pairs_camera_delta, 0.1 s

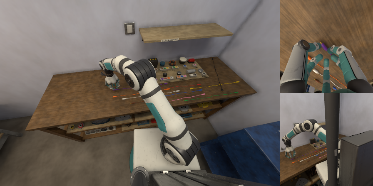R -234 -60 867, 3 57 82, 99 -14 7, 38, tips 0 -36 147, 17 -6 146, 13 18 146, -13 18 146, -18 -6 146. Base. Camera 723, 0 -58 -81

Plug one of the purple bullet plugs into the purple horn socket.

position x=+1 y=+11 z=+12 rotation rx=+0.2 ry=+0.1 rz=+0.2 grip=-1 thumb thumb_x=+0 thumb_y=+0 thumb_z=-1 index index_x=+0 index_y=+0 index_z=+0 middle middle_x=+0 middle_y=+0 middle_z=+0 ring ring_x=+0 ring_y=+0 ring_z=+0 little little_x=+0 little_y=+0 little_z=+0 | base forward=+0 left=+0 turn_left=+0.0
